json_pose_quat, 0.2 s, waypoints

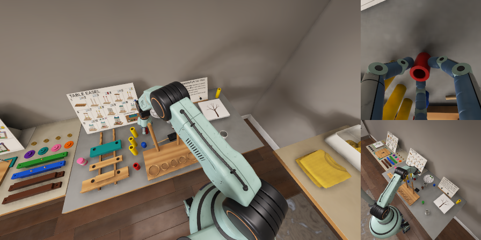R 574 291 821, 5 18 -98, -70 -69 -16, 29, tips 0 -22 147, 19 11 147, -21 12 147. Base. Head -17 53. Camera 40 188 1562, 58 -18 -79, -30 -96 0
{"arm": {"position": [0.574, 0.291, 0.821], "rotation": [0.092, -0.920, 0.380, 0.013], "gripper": 0.029, "thumb": [0.000, -0.022, 0.147], "index": [0.019, 0.011, 0.147], "middle": [-0.021, 0.012, 0.147]}, "base": [0.000, 0.000, 0.000], "head": [-0.300, 0.918]}

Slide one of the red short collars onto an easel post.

{"arm": {"position": [0.574, 0.291, 0.825], "rotation": [0.090, -0.920, 0.381, 0.014], "gripper": 0.012, "thumb": [0.000, -0.014, 0.143], "index": [0.008, 0.005, 0.141], "middle": [-0.010, 0.006, 0.142]}, "head": [-0.283, 0.918]}
